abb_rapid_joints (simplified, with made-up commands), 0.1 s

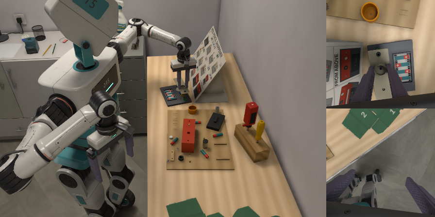R joints 125 69 -91 119 -63 111 -104, 330 -310 301, 0 0 -100, -36 -93 0, 128. L joints 102 96 -107 114 -93 86 -37, 328 480 82, 0 0 -100, -82 -58 0, 31. Torso joints 395. Base. Camera 722 -875 1094, -27 72 -64, 94 34 -3
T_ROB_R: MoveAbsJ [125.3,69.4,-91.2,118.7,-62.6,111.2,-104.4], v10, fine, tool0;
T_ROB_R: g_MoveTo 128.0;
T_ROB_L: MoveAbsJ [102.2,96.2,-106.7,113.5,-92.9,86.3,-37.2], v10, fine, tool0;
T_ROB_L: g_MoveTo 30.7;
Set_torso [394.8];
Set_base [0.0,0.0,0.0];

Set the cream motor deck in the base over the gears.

T_ROB_L: MoveAbsJ [100.3,95.9,-108.0,113.2,-94.0,83.2,-37.1], v100, fine, tool0;
T_ROB_L: g_MoveTo 20.9;
Set_base [0.0,0.1,0.0];
